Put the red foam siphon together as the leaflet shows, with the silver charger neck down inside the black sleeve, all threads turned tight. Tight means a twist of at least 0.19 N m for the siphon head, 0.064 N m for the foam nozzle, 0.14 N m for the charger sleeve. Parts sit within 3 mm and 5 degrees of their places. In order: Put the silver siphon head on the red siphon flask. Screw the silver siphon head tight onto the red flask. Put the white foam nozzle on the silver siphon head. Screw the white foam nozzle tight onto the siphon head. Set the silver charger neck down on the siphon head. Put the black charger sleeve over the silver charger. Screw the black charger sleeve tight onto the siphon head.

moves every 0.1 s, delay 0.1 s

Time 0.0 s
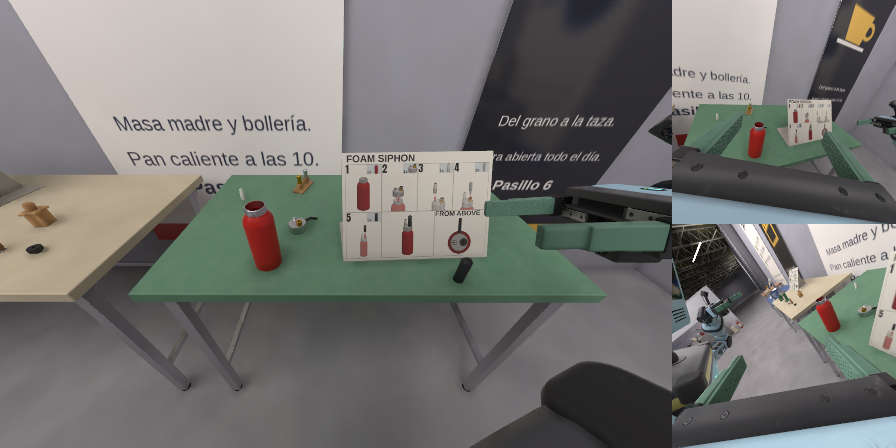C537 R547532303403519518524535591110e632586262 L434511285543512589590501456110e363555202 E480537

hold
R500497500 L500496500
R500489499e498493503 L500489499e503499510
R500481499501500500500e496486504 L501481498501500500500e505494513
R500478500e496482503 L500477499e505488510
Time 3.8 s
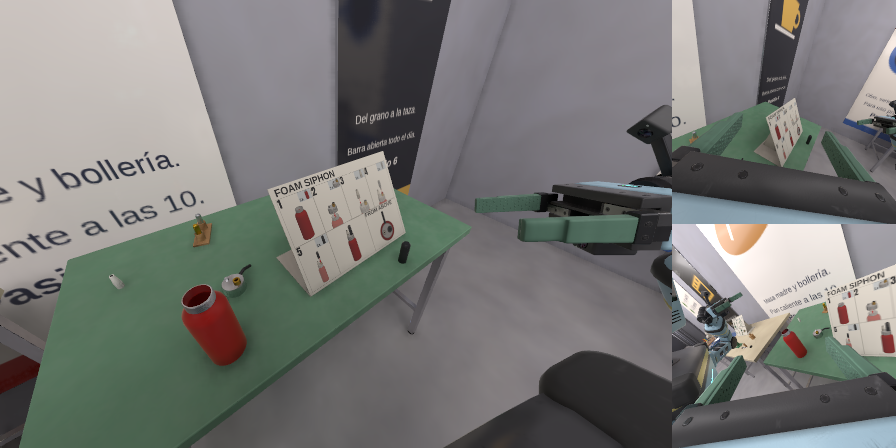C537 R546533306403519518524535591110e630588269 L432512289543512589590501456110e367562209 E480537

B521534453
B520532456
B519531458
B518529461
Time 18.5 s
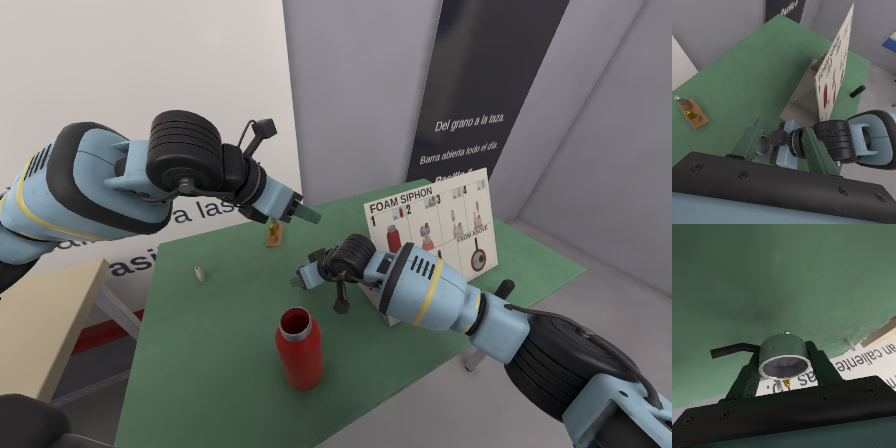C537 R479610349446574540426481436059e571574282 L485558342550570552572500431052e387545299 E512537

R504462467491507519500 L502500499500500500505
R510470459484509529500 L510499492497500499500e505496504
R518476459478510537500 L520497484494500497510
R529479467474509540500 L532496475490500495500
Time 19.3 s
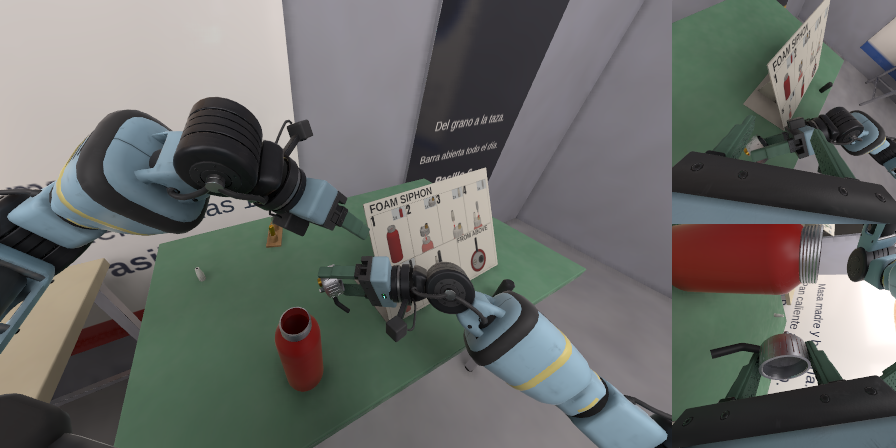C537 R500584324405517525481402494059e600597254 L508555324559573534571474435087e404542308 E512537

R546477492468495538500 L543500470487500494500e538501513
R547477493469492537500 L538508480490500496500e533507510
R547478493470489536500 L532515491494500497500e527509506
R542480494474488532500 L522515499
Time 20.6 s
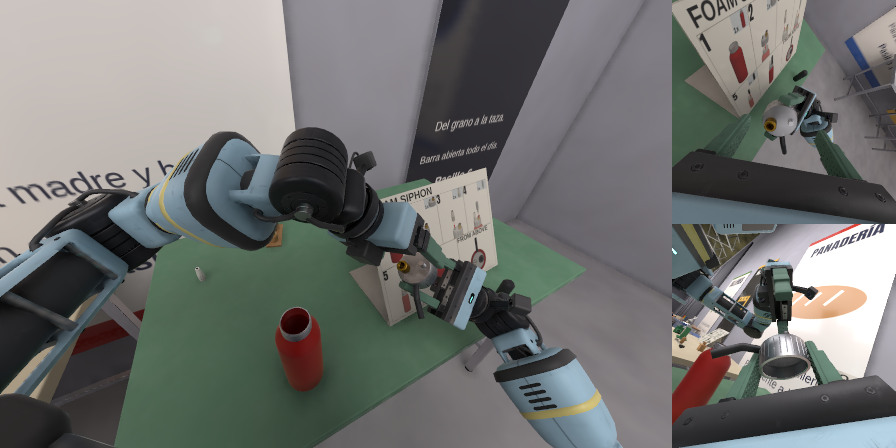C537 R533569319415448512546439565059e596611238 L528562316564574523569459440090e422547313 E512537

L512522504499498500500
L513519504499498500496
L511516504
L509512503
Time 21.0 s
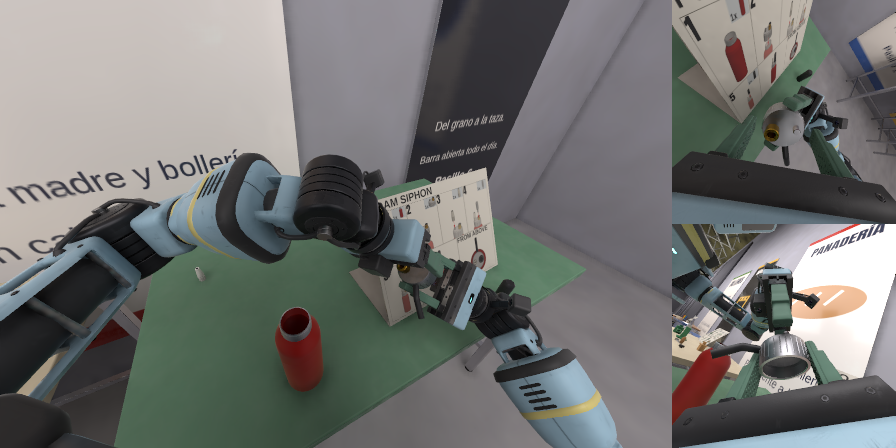C537 R533569319415448512546439565059e596611238 L533570317562574524571459443075e426551314 E512537

L505506502
L502502501
hold
hold
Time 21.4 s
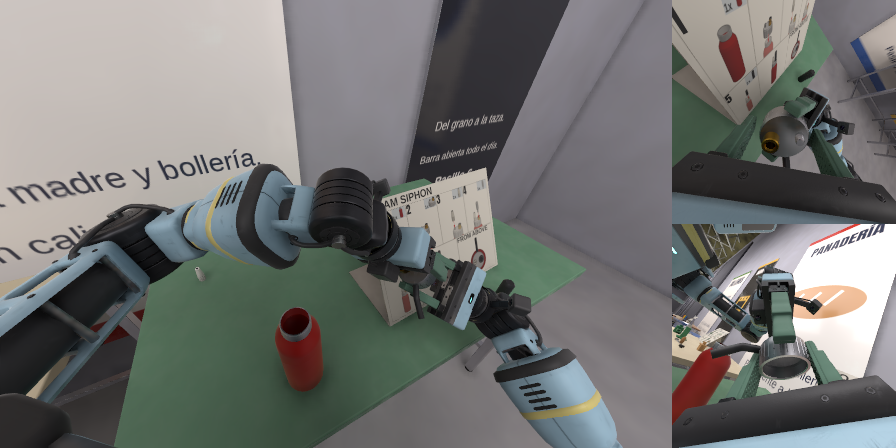C537 R533569319415448512546439565059e596611238 L535573319562575524571459443075e428553314 E512537

L500500500500500500477
hold
hold
hold
hold
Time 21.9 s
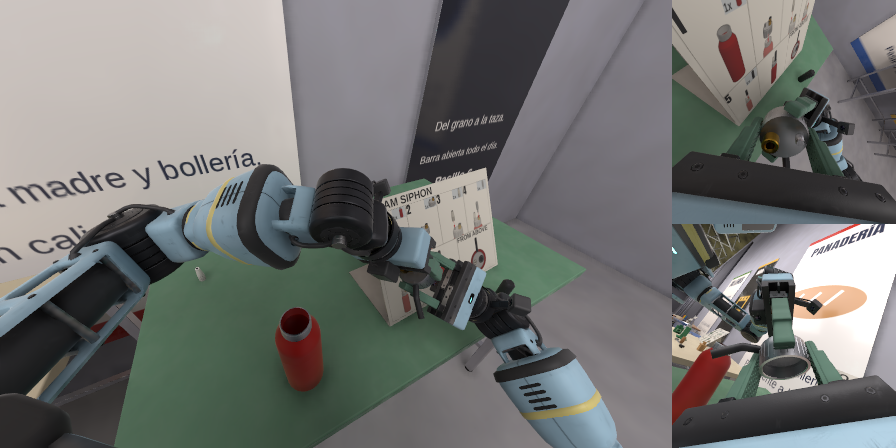C537 R533569319415448512546439565059e596611238 L535573319562575524571459443059e428553314 E512537

hold
R500500500500500500525
L500500500500500500490
hold
hold
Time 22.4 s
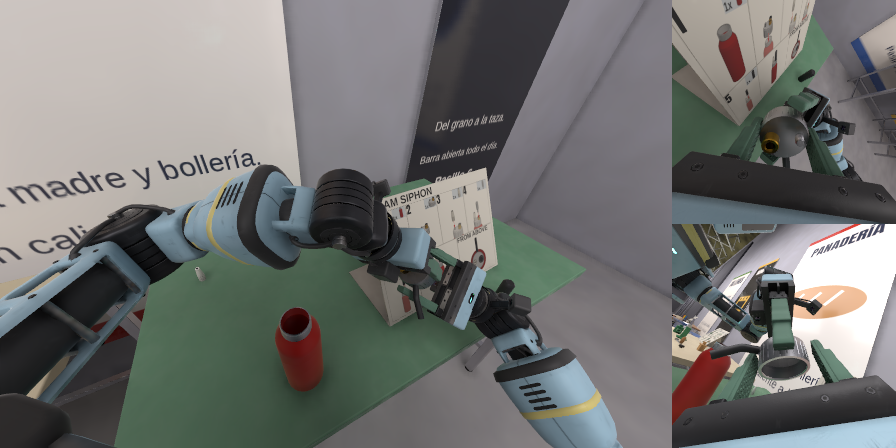C537 R533569319415448512546439565084e596611238 L535573319562575524571459443059e428553314 E512537

R505503499
R513508498
R520513497
R525515497
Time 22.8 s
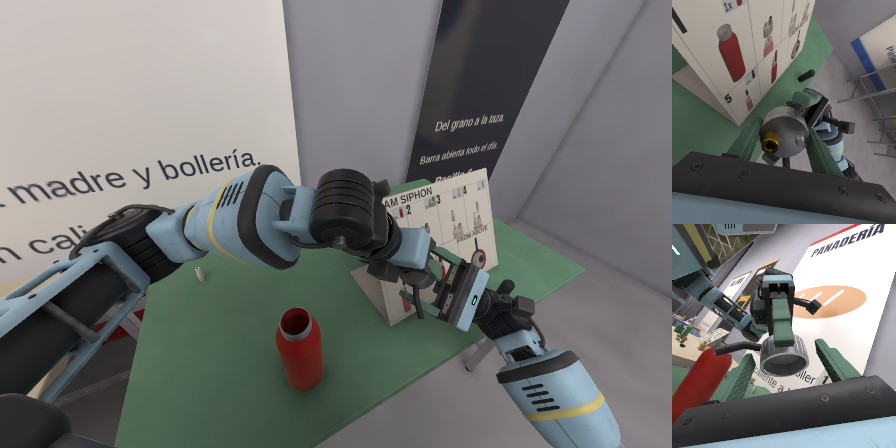C537 R537571318415448512546439565084e597611236 L535573319562575524571459443059e428553314 E512537

R523514497
R517510498
R509506499
hold
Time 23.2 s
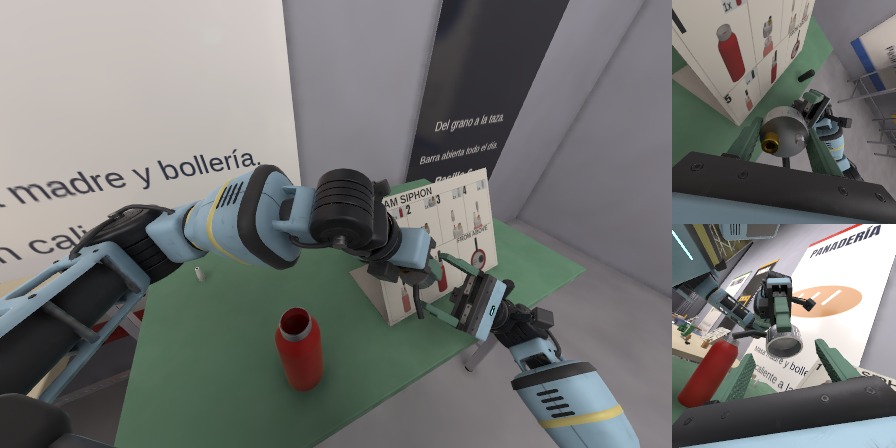C537 R545576317415448512547439565084e599610234 L535573319562575524571459443059e428553314 E512537

hold
R500500499
hold
R494503498497498497503 L495499496497497501500
R483510495491494492500 L486500491492492504500
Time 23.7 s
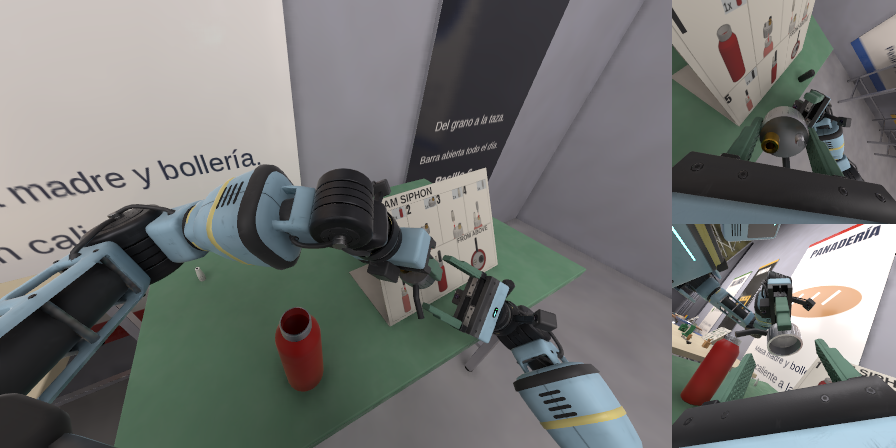C537 R546577317415448512546439565084e599610234 L535573319562575524571459443059e428553314 E512537

R470518489484490486507 L474500483486485507500
R458525484478487480500 L463500476480478510500e492487500
R451530481473486475505 L456500471477473513500e493484500
R448533480470487473500 L452500469477469516500e495483500
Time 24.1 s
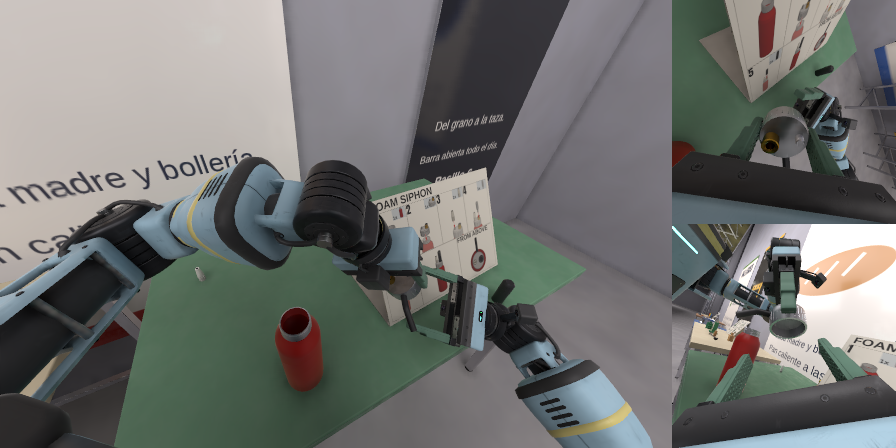C537 R530586312404473508520452585096e607604235 L523573310547586519587458475059e424548314 E512537

R451534480471489474504 L450500468479467517500e495485500
R455532481473491476500e507476530 L451499469482467518500e494483499
R460531484478493480500 L456499472485470517500e492480499
R467529489486496486500 L464497477490474515500e492471497
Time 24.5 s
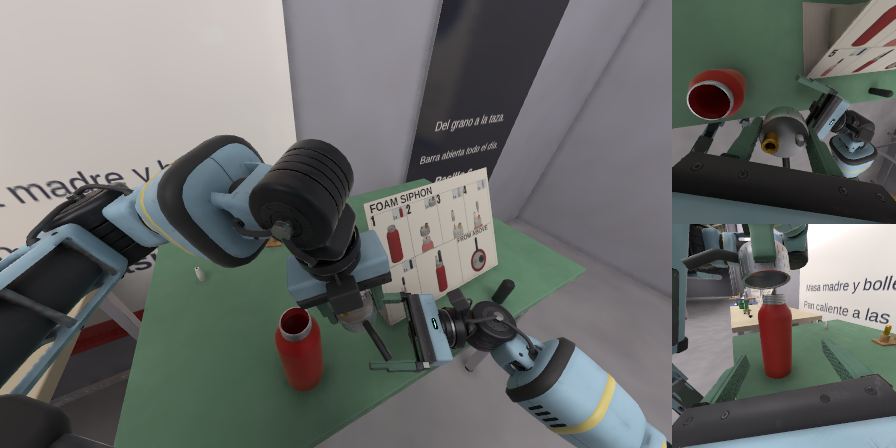C537 R512598304400506497496485599100e611597243 L504573298521597509594477524059e422543313 E512537

R475526494493498492500 L472499482493480512504e493473496
R484518497 L481499487495486508500e493478496
R492512498499500499503 L488500492497491505500e494488498
R497504500 L495498497499496503500e500493499
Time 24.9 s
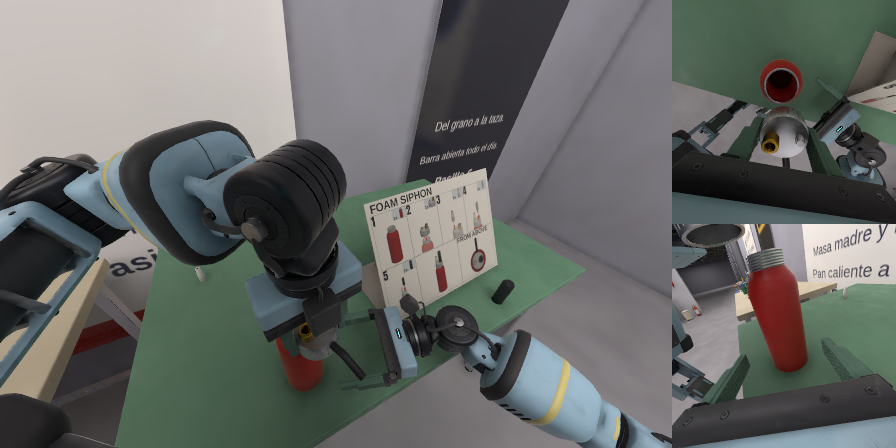C537 R500609301402519491491500600100e606597250 L491573290502600501584498555059e418532312 E512537

Le500497500
hold
hold
hold
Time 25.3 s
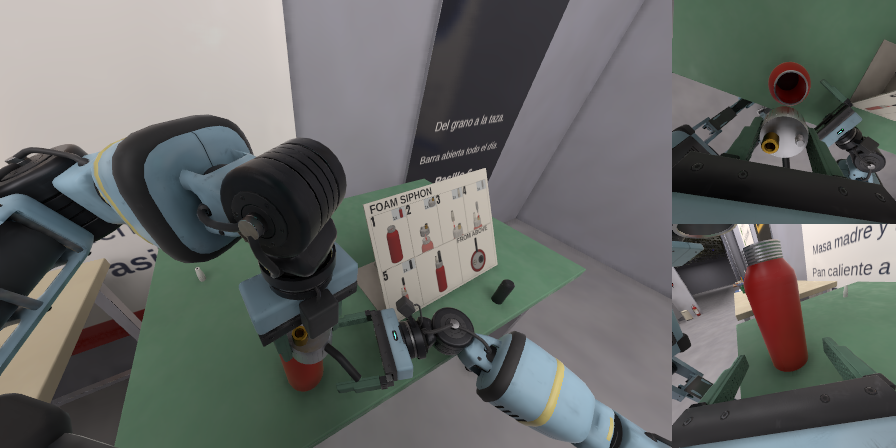C537 R500610301402519491491500600103e605596250 L491573289500600500583500556059e418531312 E512537

R500500500
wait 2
R491502499
R481503499500500500497
R473504498
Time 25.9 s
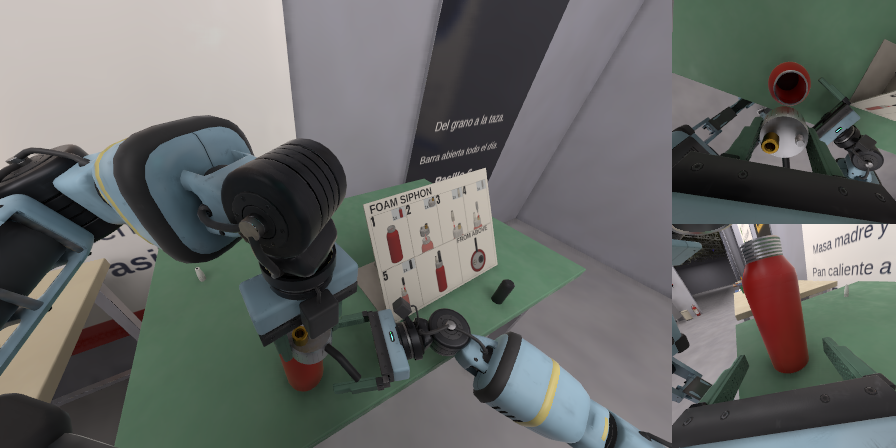C537 R497611301402519491491500600102e605597250 L491573289500600500583500556059e418531312 E512537

R470505498
R470506497
R473505498
R479504498
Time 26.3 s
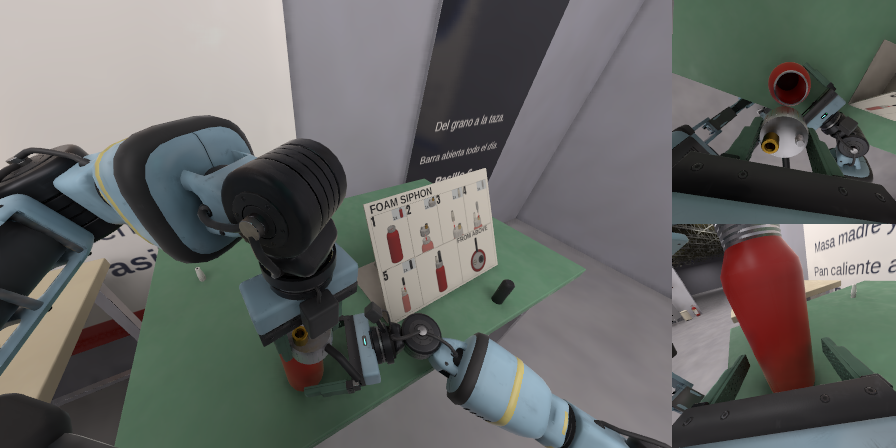C537 R484613300402519491491500600100e597599254 L491573289500600500583500556059e419531312 E512537

R486503499500500500497
hold
R499501500
R500500500501501500467
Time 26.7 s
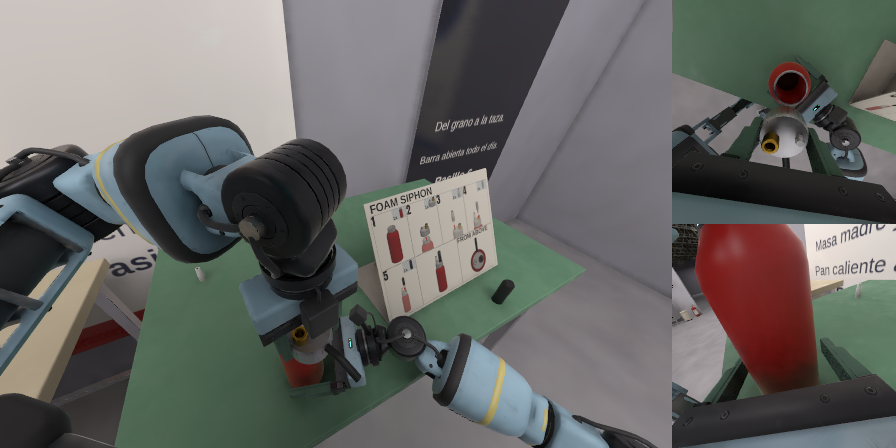C537 R479614300402519491491500600097e592601256 L491573289500600500583500556059e419531312 E512537

hold
R500500500500500500500
hold
hold
hold
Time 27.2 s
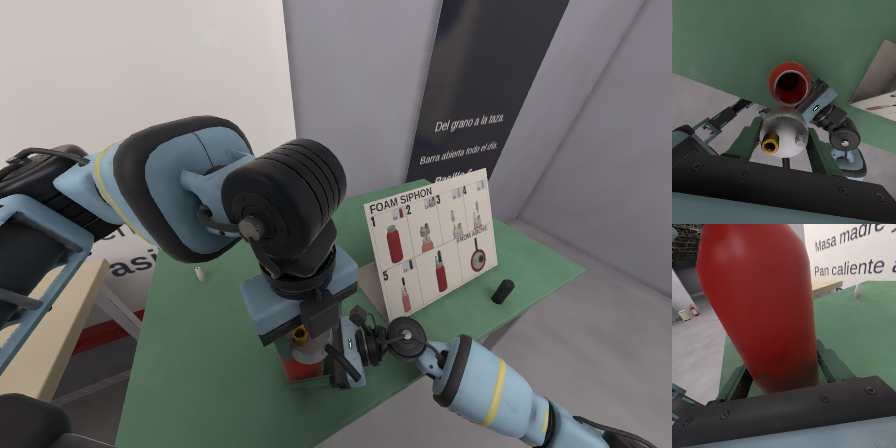C537 R479614300402519492491500600076e592601256 L491573289500600500583500556059e419531312 E512537

L494501507
L488502516
L485503521
L485503522
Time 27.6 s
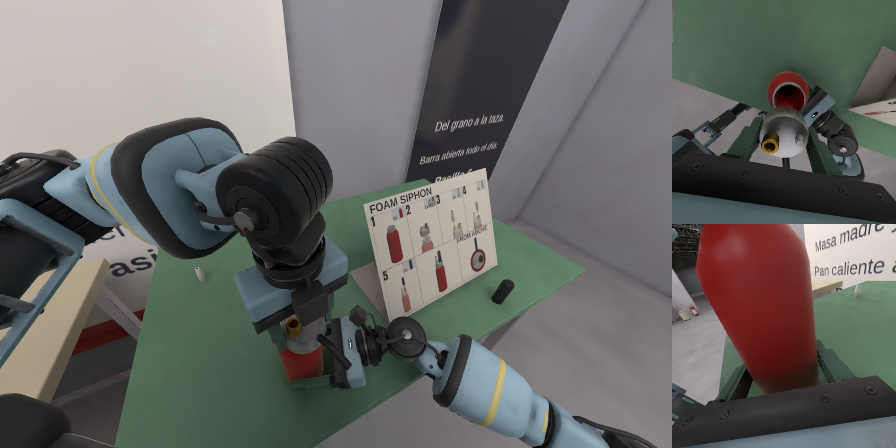C537 R479614300402519492491500600076e592601256 L487574294500600500583500556059e415532311 E512537

L489506515
L494508507
L498505502
hold
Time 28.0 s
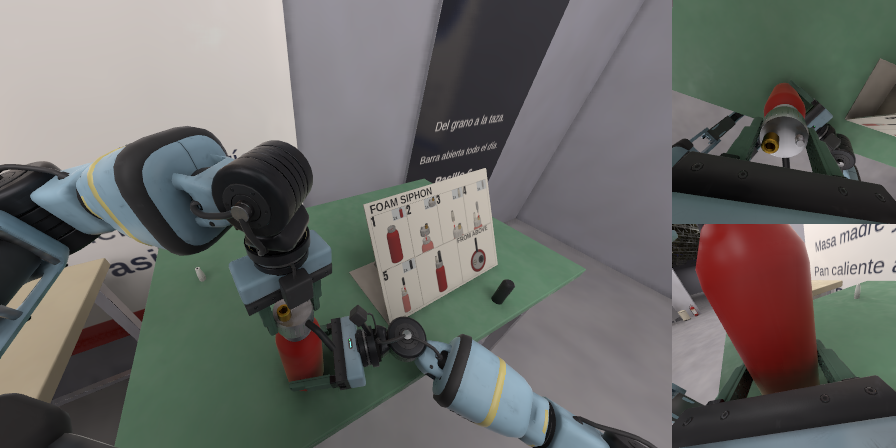C537 R479614300402519492491500600076e592601256 L483577299500600500583500556059e409536310 E512537

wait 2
L500501500
L500503500
L500504500
L500504500
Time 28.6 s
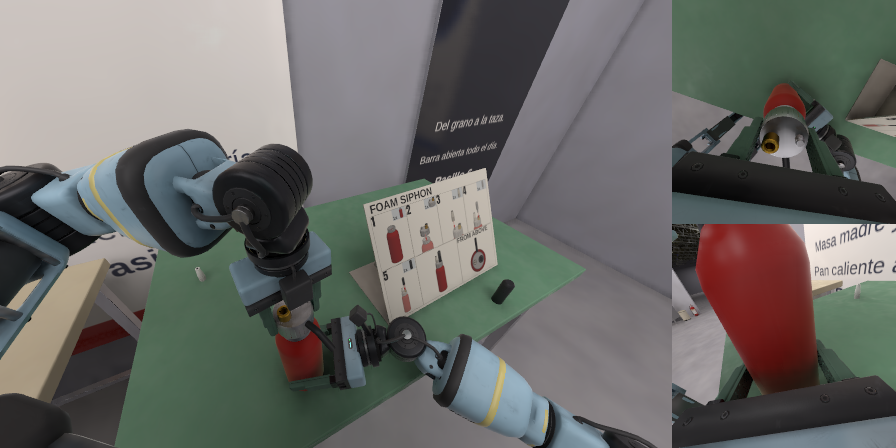C537 R479614300402519492491500600076e592601256 L483578299500600500583500556059e408536310 E512537

L500503500
L500503500
L500503500
L500503500
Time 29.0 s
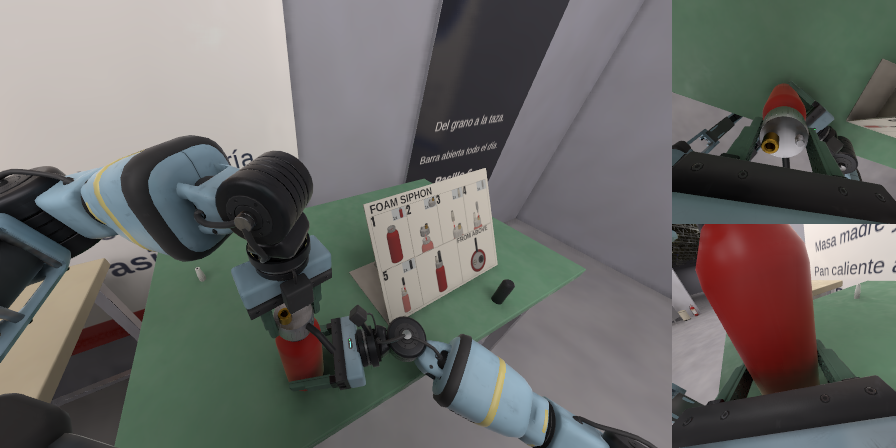C537 R479614300402519492491500600076e592601256 L483579299500600500583500556059e408537310 E512537

L500502500
L500502500500500499500
hold
hold
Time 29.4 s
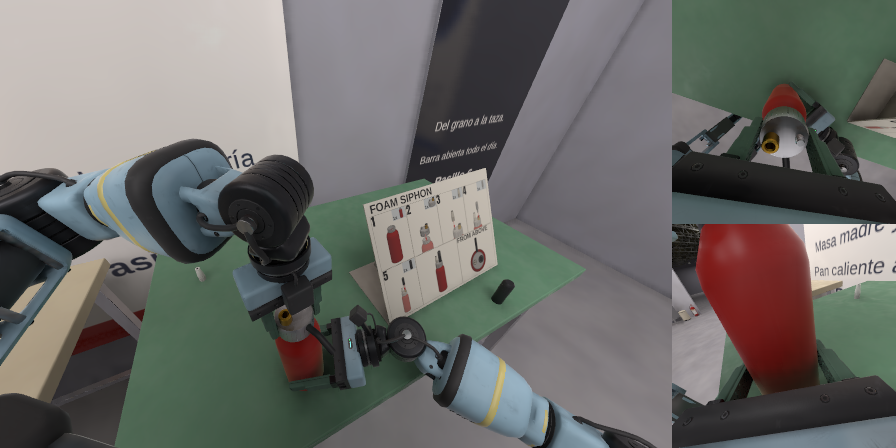C537 R479614300402519492491500600076e592601256 L483580299500600500583500556059e408538310 E512537

L501501500
L501500500500502499500
L500500500500513499500
L500500500500526499500
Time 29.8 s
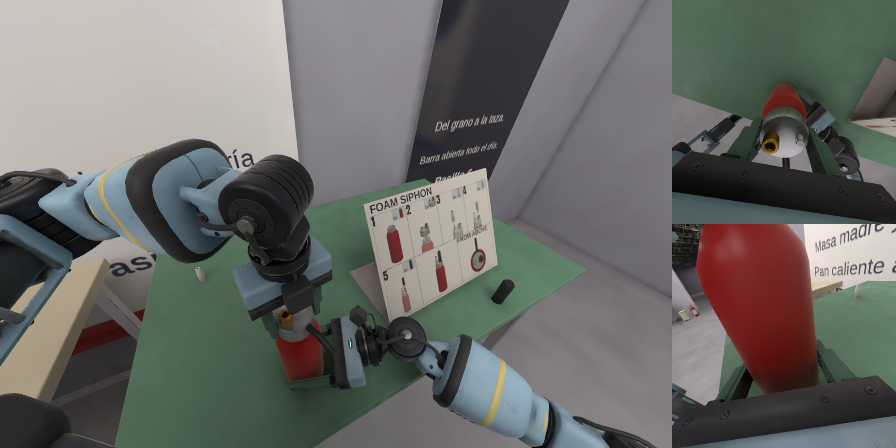C537 R479614300402519492491500600076e592601256 L483580299500600500585500553059e408538310 E512537

L500500500500541499500
L501500500500551499500
L501500500500555499500e500503500
L500500500500557499500
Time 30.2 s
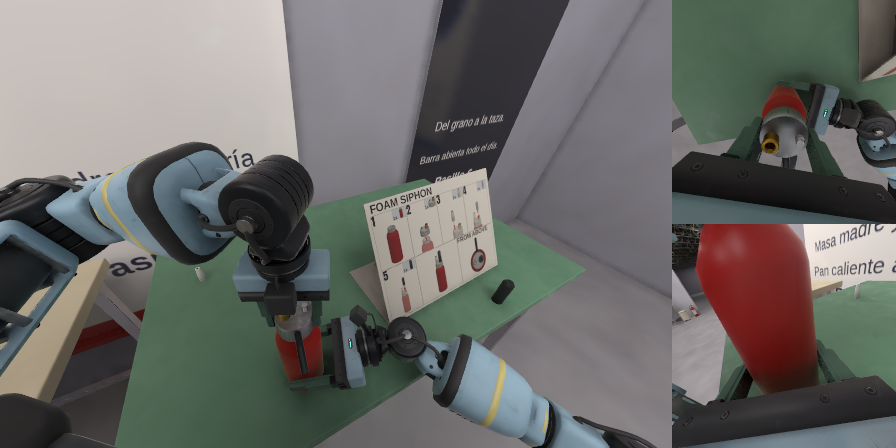C537 R479614300402518492492500600076e592601256 L483580299500600500600500492059e409540310 E512537

L500500500500557499500
L500500500500556499500
L500500500500556499500
L500500500500557499500e500505500
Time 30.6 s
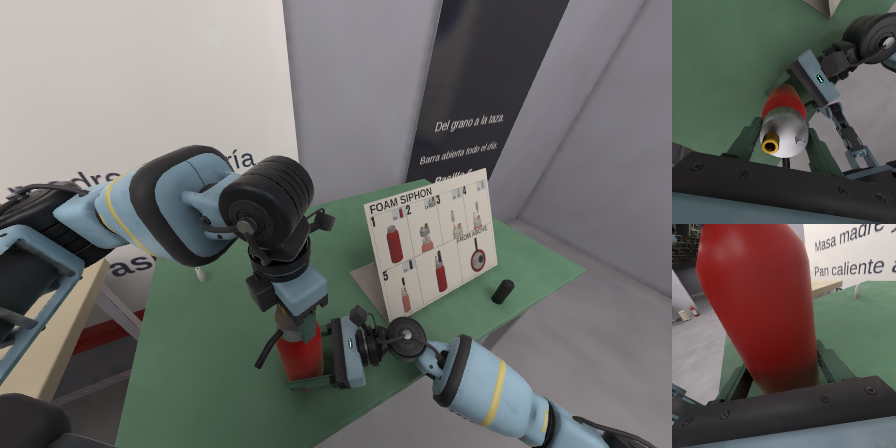C537 R479614300402519492492500600076e592601256 L483580299500600500560500420059e409542310 E512537

L501500500500557499500
L501500500500557500500
L500500500500557500500
L500500500500556500500e500503500
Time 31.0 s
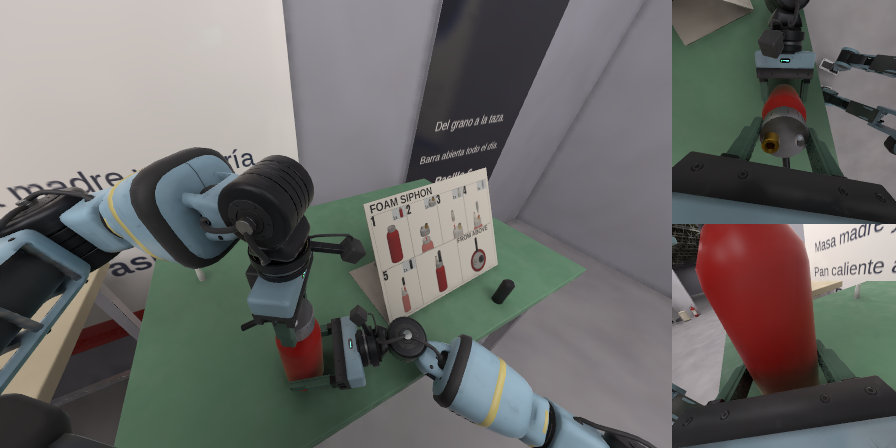C537 R479614300402518492492500600076e592601255 L483580299500600500478500402059e410544311 E512537

L500500500500555500500
L500500500500555500500e498495500
L500500500500555500500e497492500
L500500500500556500500
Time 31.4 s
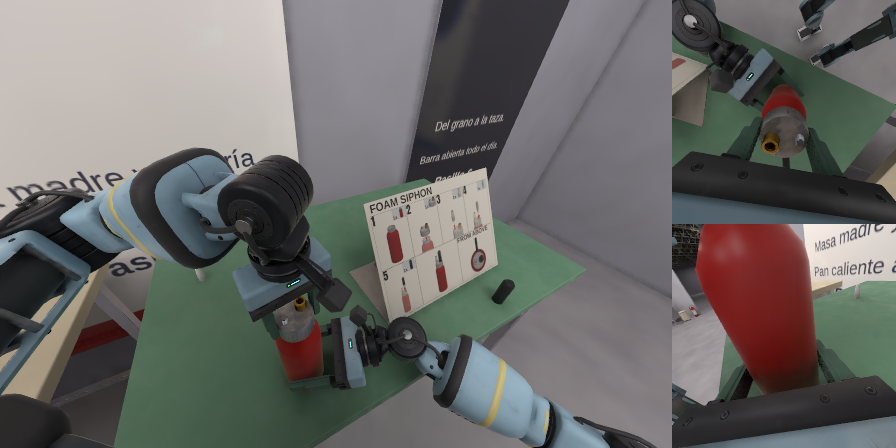C537 R479613300402518492492500600076e592601256 L483580299500600500409500460059e410543310 E512537

L500500500500556500500e500502500
L500500500500556500500
L500500500501557499500
L500500500501557499500e500503500
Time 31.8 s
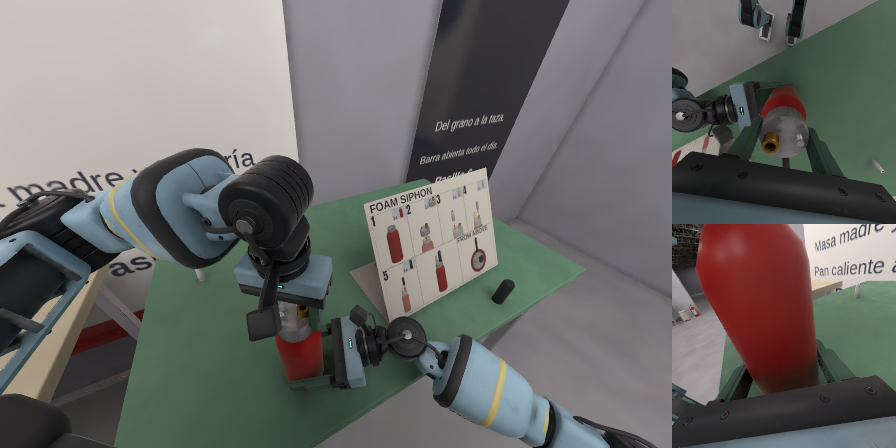C537 R479614300402519492492500600076e592601256 L483580299500600500405500532059e410545311 E512537

L500500500500555500500e497490499
L500500500500554500500
L500500500500546500500e496488499
L500500499500536500500e497487499
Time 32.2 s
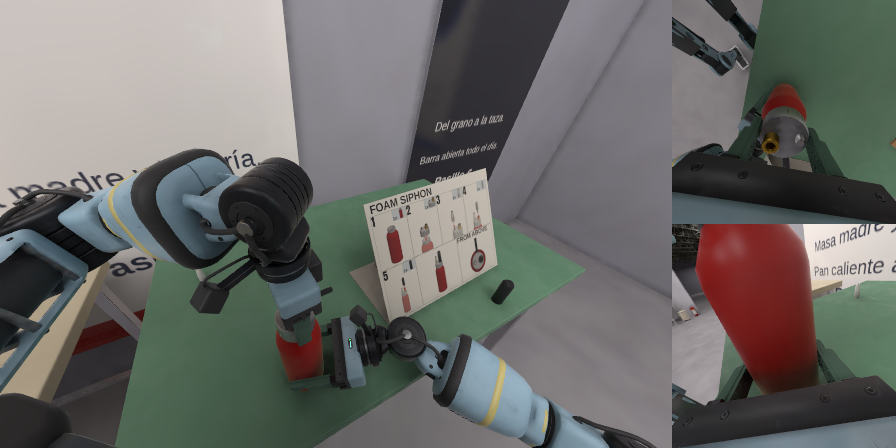C537 R479614300402519492492500600076e592601255 L483581299500600500465500594059e409542310 E512537

L500500499500522500500
hold
L500500500
L500500500500500500500
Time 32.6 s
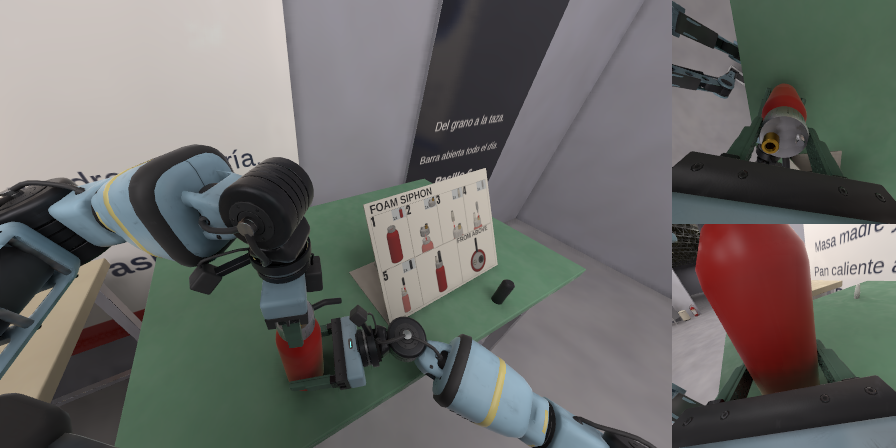C537 R479614300402519492491500600076e592601256 L483581299500600500484500599059e409541310 E512537

L500501500500500500510
hold
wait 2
L499499500
L499492500
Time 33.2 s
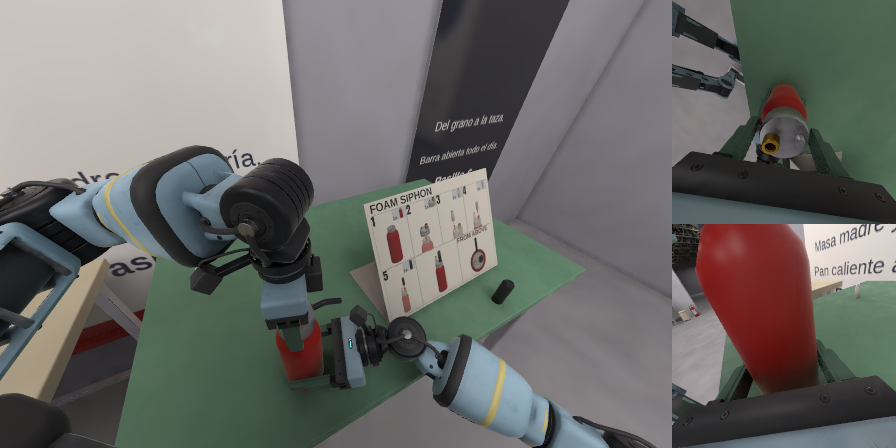C537 R479614300402519492491500600076e592601256 L483581299500600500484500599069e409541310 E512537

L500483500
L500482499500493500500
L500487500500484500500
L500494500500468500500
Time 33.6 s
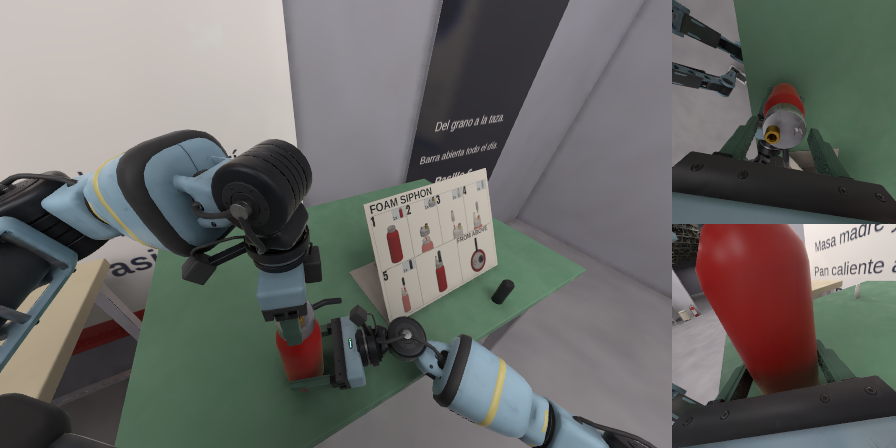C537 R479614300402519492491500600076e592601256 L483575299500600500476500597069e409537310 E512537

L500498500500452500500e498491499
L500500500500444500500
L500500500499442500500e497490498
L500499500499441500500
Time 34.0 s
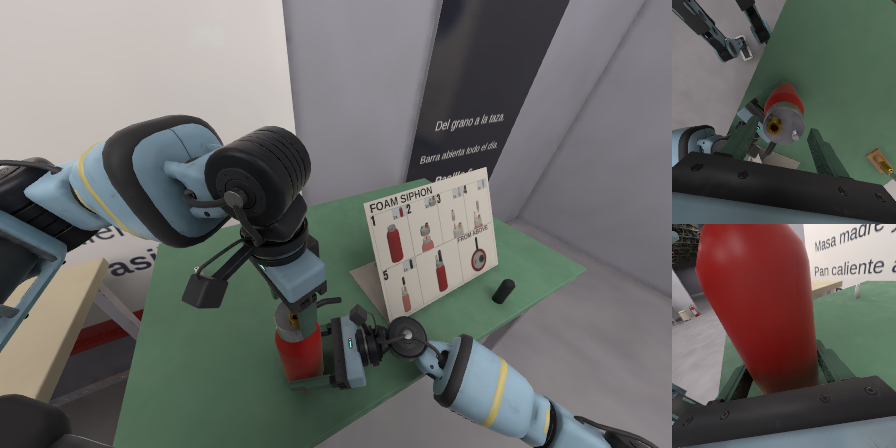C537 R479613299402519492492500600076e593600256 L483573299500600500425500567069e409534310 E512537

L500500500500441500500
L500500500500442500500e497491498
L500500500500442500500
L500500500500441500500
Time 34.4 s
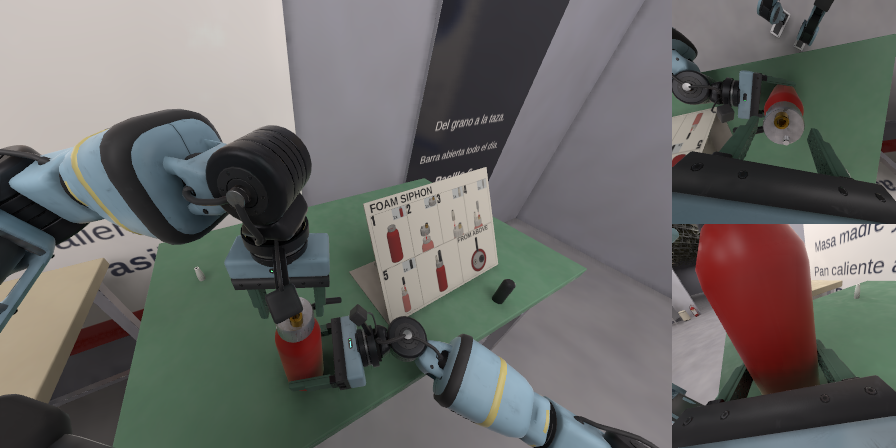C537 R479613299402519492491500600076e592601256 L483573299500600500401500485069e408530309 E512537

L500500500500441499500e497490497
L500500500500442499500
L500500500500442500500
L500501500499442500500e499490497
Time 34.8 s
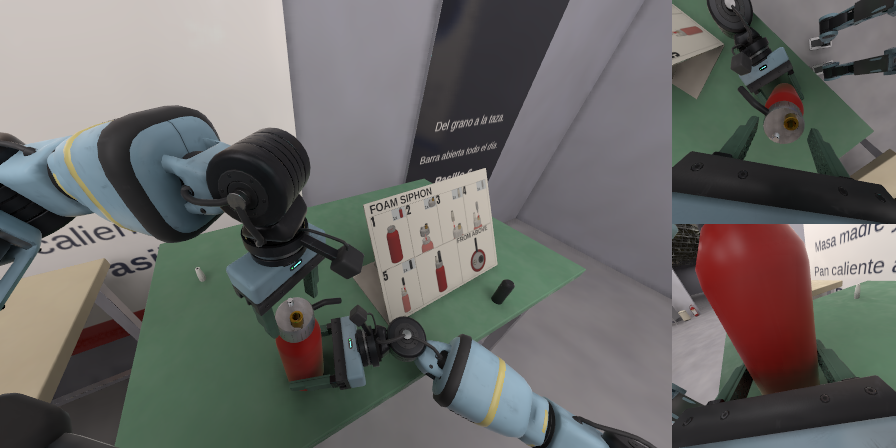C537 R479614300402519492491500600076e592601256 L483574299501600500458500409069e407526308 E512537

L500499500500443500500
L499501500500456500500
L500504500500474500500
L500509500500488500500
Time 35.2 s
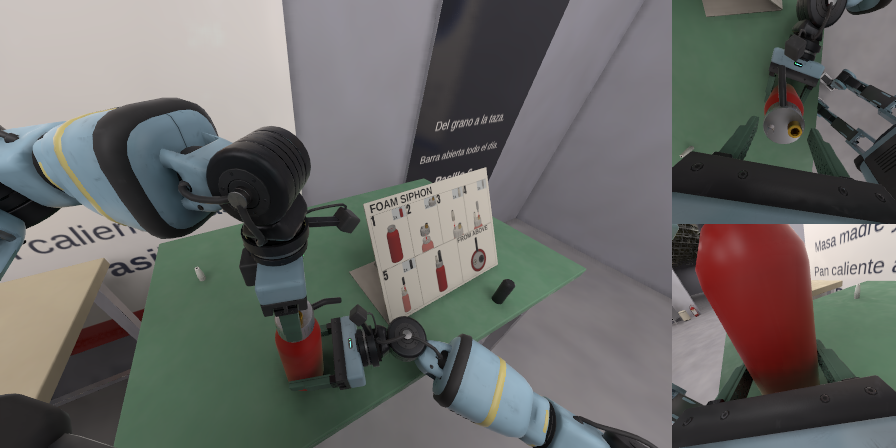C537 R479614300402519492491500600076e592601256 L483574299500600500525500403069e407522307 E512537

L500512500
L500510500
L500507500500500500484
hold
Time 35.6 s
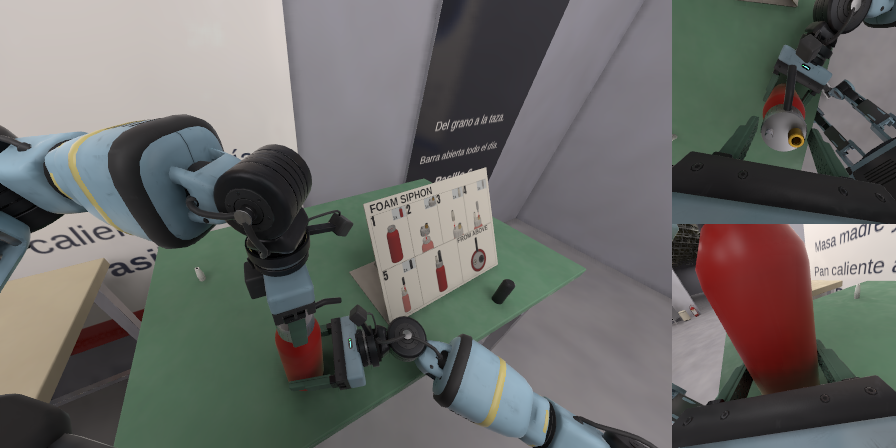C537 R479614300402519492491500600076e592601256 L483578299500600500535500406069e407524307 E512537

hold
hold
L500501500500501500500
L500501500500510500493e499500500
L500501500500523500504
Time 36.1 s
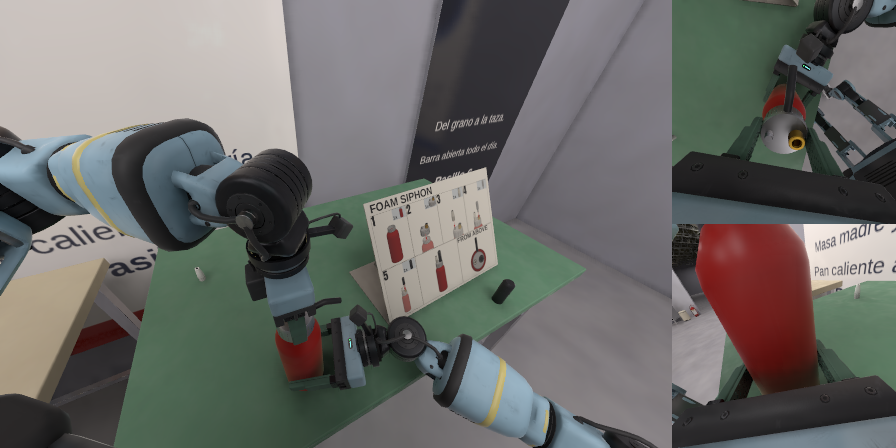C537 R479614300402519492491500600076e592601256 L483579299500600500535500406059e407525307 E512537

L500501500500537500500
L500501500500548500500e500507502
L500501500500554500500
L500501500500555500500
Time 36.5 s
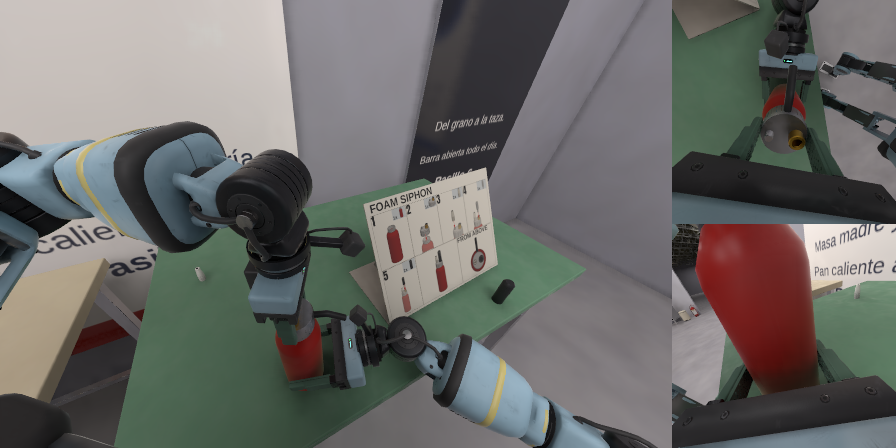C537 R479614300402519492492500600076e592601256 L483579299500600500475500403059e407528308 E512537

L500501500500555500500e500508502
L500501500500555500500
L500501500501555500500e500505501
L500501500501555500500
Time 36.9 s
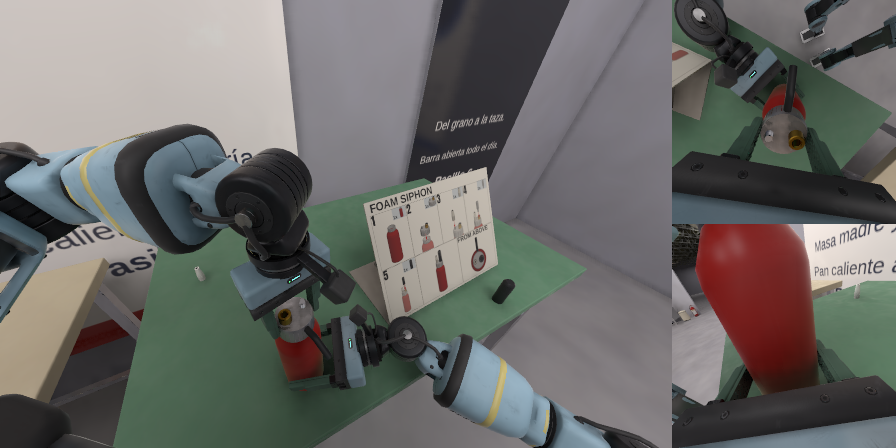C537 R479613300402519492492500600076e592600256 L483578299500600500412500453059e407530308 E512537

L500501500500554500500
L500501500500554500500
L500501500500555500500e500506501
L500501500500555500500
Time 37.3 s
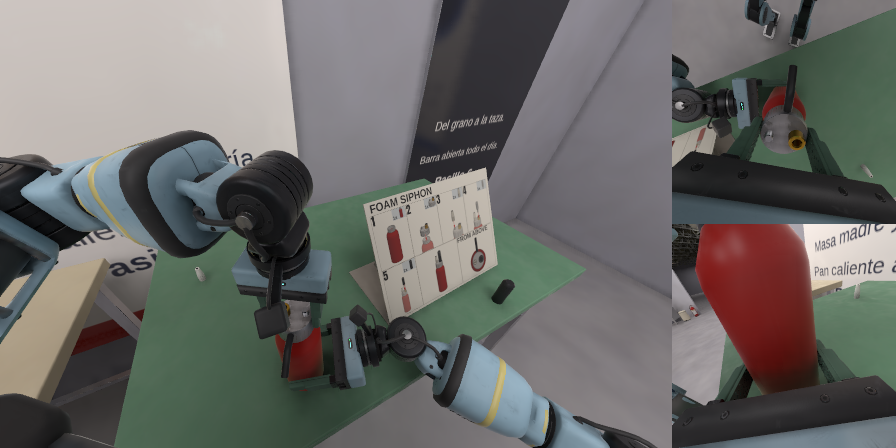C537 R479614300402519492492500600076e592601256 L483579299500600500403500522059e408533309 E512537

L500501500500555500500
L500501500500554500500e500506501
L500501500500546500500
L500501500500536500500
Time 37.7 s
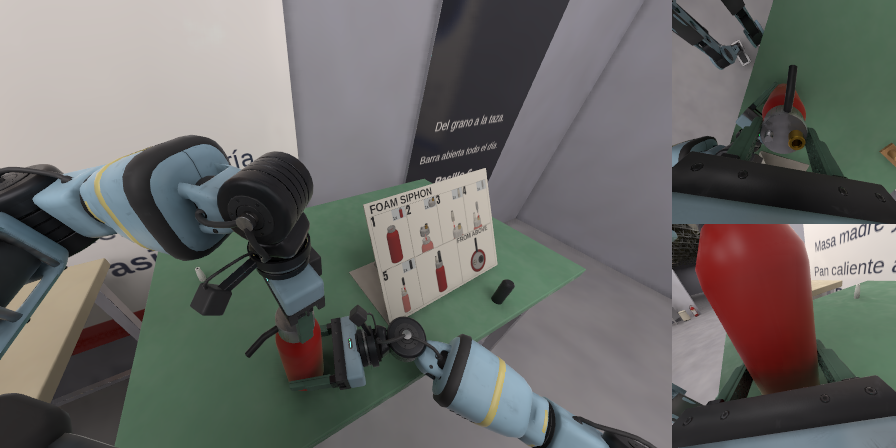C537 R479614300402519492492500600076e592601256 L483579299500600500450500587059e408536310 E512537

L500501500500522500500
hold
hold
L500501500500500499510
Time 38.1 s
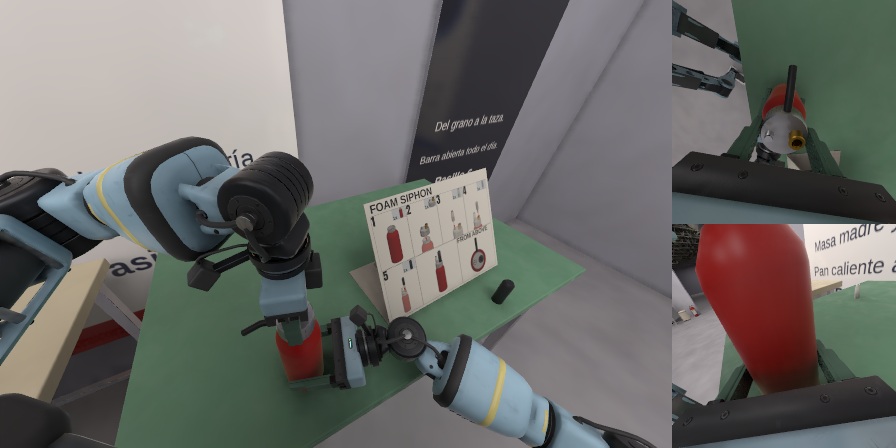C537 R479614300402519492492500600076e592601256 L483579299500600500483500599059e408537310 E512537

hold
L500500500500499500500
hold
hold
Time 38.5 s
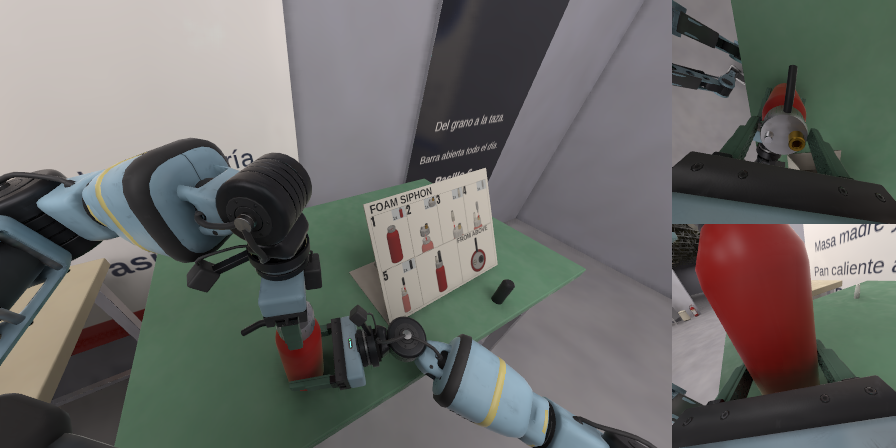C537 R479614300402519492492500600076e592601256 L483580299501600500483500599069e408538310 E512537

L500494500
L500487500
L500487500500494500500
L500491500500484500500
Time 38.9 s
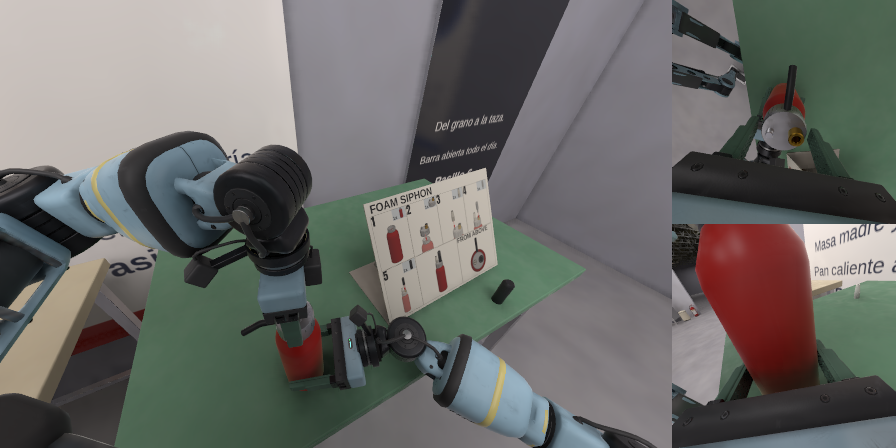C537 R479614300402519492492500600076e592601256 L483577299500600500483500599069e408536310 E512537

L500495500500468500500e499491499
L500498500500454500500e498489498
L500500500500446500500
L500499500500444500500
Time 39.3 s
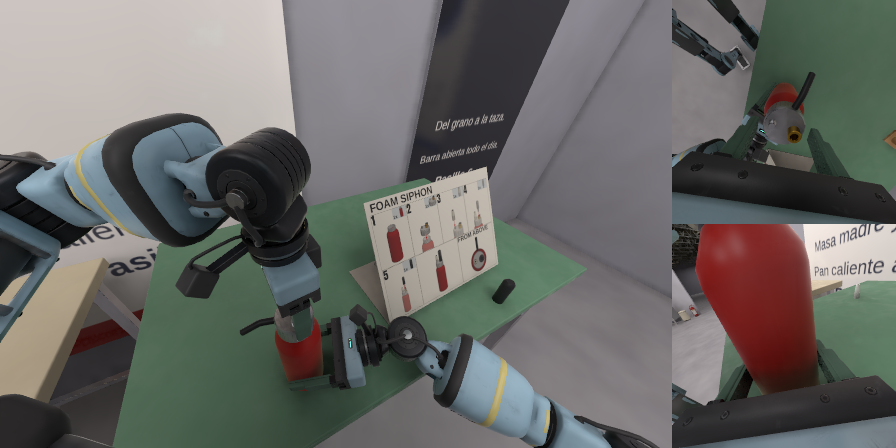C537 R479613300402519492492500600076e592601256 L483574299500600500442500581069e408532309 E512537

L500501499499444500500e497490498
L500500500499444499500
L499500500500443500500
L500500500500443500500
